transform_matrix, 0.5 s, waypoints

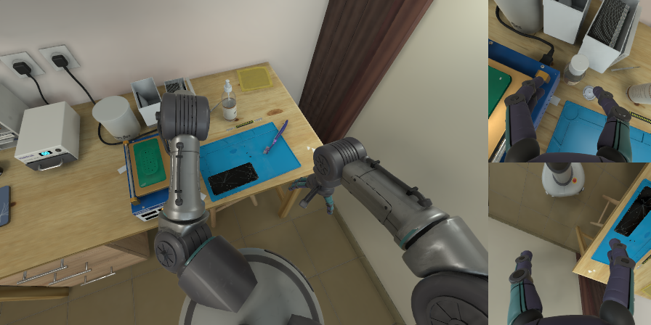R 273 40 289, 0 0 -100, 0 100 0, 83, tips 0 -50 96, 8 49 97, -8 49 97. L 280 556 179, 15 62 -77, 98 -16 7, 56, tips 0 33 98, 8 -34 98, -8 -34 98. Camera 32 43 760, 39 32 -86, 63 -77 0
right matrix: -1.000 -0.001 0.001 0.273 -0.001 1.000 0.000 0.040 -0.001 0.000 -1.000 0.289; gripper: 0.083; thumb: 0.000 -0.050 0.096; index: 0.008 0.049 0.097; middle: -0.008 0.049 0.097
left matrix: 0.083 0.985 0.152 0.280 0.771 -0.160 0.616 0.556 0.631 0.066 -0.773 0.179; gripper: 0.056; thumb: 0.000 0.033 0.098; index: 0.008 -0.034 0.098; middle: -0.008 -0.034 0.098

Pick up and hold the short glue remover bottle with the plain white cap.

left matrix: -0.049 0.998 -0.029 0.325 0.860 0.057 0.507 0.533 0.508 0.000 -0.861 0.153; gripper: 0.054; thumb: 0.000 0.029 0.097; index: 0.008 -0.032 0.097; middle: -0.008 -0.032 0.097
